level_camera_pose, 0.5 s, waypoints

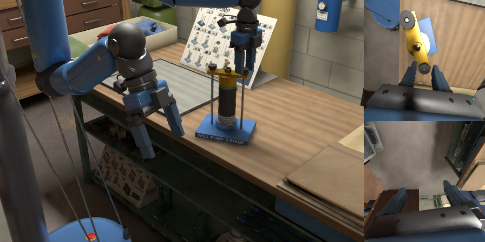R -50 506 818, 30 93 -21, 58 0 82, 94. L 186 549 1316, -1 100 0, 74 0 67, 39. Base. Camera 794, -1 49 87, 100 2 0
R488627454530593479558500582094 L547637579499600500574500567039 B500500500

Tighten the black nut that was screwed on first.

R488627454529594480557500582094 L546637579500600500574500567019 B500499500
